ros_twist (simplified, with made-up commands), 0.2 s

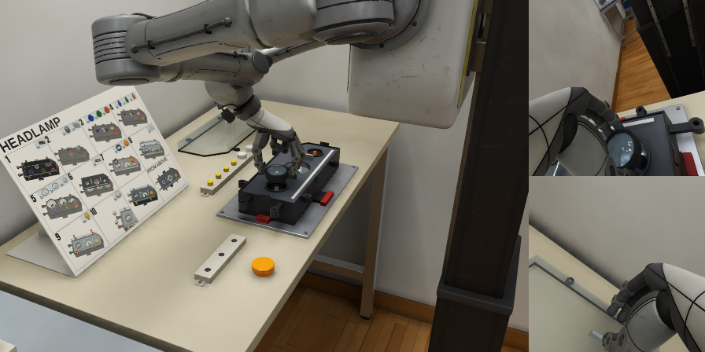R 678 -494 96, 0 0 -100, 100 0 0, 21, tips 16 32 134, 25 70 135, 7 70 135, -10 43 72. L 352 -140 108, 0 0 -100, 90 44 0, 49, tips 13 -18 134, 26 -83 136, 7 -83 135, -11 -47 60. Base. Camera -113 905 694, 38 -80 -47, -90 -43 -1

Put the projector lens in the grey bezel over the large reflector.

right_twist: {linear: {x: 0.000, y: 0.000, z: 0.000}, angular: {x: 0.00, y: 0.00, z: 0.00}}
right_gripper: {position: 0.021}
right_thumb: {thumb_x: 0.000, thumb_y: 0.000, thumb_z: 0.000}
right_index: {index_x: 0.000, index_y: 0.000, index_z: 0.000}
right_middle: {middle_x: 0.000, middle_y: 0.000, middle_z: 0.000}
right_ring: {ring_x: 0.000, ring_y: 0.000, ring_z: 0.000}
left_twist: {linear: {x: 0.001, y: 0.001, z: -0.024}, angular: {x: 0.00, y: 0.00, z: 0.00}}
left_gripper: {position: 0.035}
left_thumb: {thumb_x: 0.000, thumb_y: 0.000, thumb_z: 0.000}
left_index: {index_x: 0.000, index_y: 0.000, index_z: 0.000}
left_middle: {middle_x: 0.000, middle_y: 0.000, middle_z: 0.000}
left_ring: {ring_x: 0.000, ring_y: 0.000, ring_z: 0.000}
cmd_vel: {linear: {x: 0.000, y: 0.000}, angular: {z: 0.00}}
